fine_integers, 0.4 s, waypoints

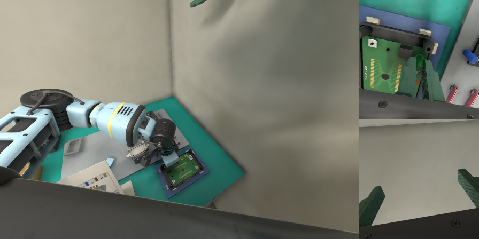R 631 54 1462, 76 56 -33, -17 -33 -93, 110. L 350 93 912, 0 1 -100, 79 61 1, 11. Base. Camera 128 11 1417, 69 9 -71, 14 -99 0
63126,5352,146152,-18340,7432,-7329,11000,34985,9267,91241,-13845,-28198,-99,1061,0,0,0

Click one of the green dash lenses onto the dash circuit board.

63153,5336,146051,-18367,7448,-7306,11000,35004,9263,90919,-13768,-28235,17,2561,-2,-21,2
